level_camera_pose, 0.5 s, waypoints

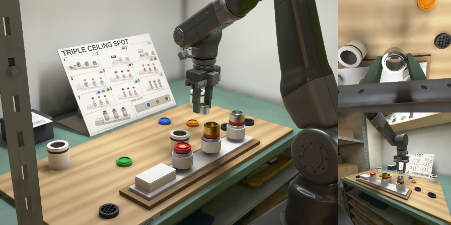R 106 444 1210, 0 100 0, 67 0 75, 44. Base. Camera 574, 1 36 93, 100 -1 0
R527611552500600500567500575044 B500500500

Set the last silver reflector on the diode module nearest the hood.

R513598506500600500567500575033
